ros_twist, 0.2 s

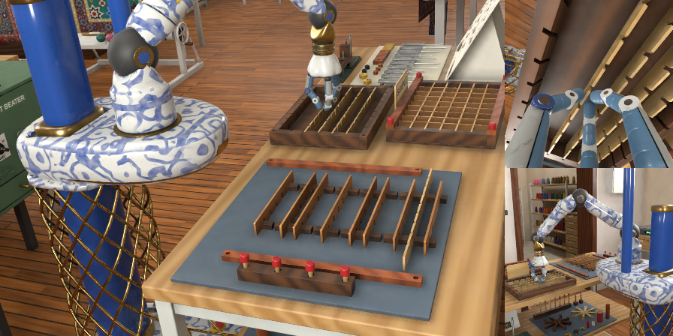R 358 417 44, -4 0 -100, 100 0 -4, 8, tips 0 -15 146, 9 6 145, -8 6 145. Base. Camera 871 -1140 671, -39 81 -44, 92 38 -12

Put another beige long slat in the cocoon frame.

twist: {linear: {x: -0.003, y: 0.000, z: 0.027}, angular: {x: 0.00, y: 0.00, z: 0.00}}
gripper: {position: 0.012}
thumb: {thumb_x: 0.000, thumb_y: 0.000, thumb_z: 0.000}
index: {index_x: 0.000, index_y: 0.000, index_z: 0.000}
middle: {middle_x: -0.006, middle_y: 0.004, middle_z: -0.003}
cmd_vel: {linear: {x: 0.000, y: 0.000}, angular: {z: 0.00}}
